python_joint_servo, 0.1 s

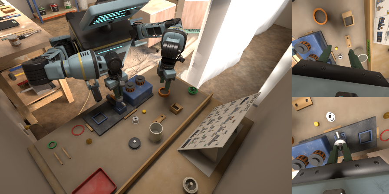R joints 140 33 -97 111 -75 87 -110, 456 -111 171, 9 1 -100, 12 -99 0, 17. L joints 143 17 -100 69 113 -96 123, 578 98 235, 1 0 -100, 95 -31 1, 54. Torso joints 394. Base. Camera 1027 -373 835, -53 42 -74, 57 82 5
right.servo_j([2.451, 0.570, -1.687, 1.940, -1.316, 1.518, -1.914])
right.gripper.move(0.017)
left.servo_j([2.495, 0.290, -1.751, 1.205, 1.972, -1.672, 2.153])
left.gripper.move(0.054)
torso.move(0.394)
base.move(0.000, 0.000, 0.000)

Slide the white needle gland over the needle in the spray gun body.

right.gripper.move(0.033)
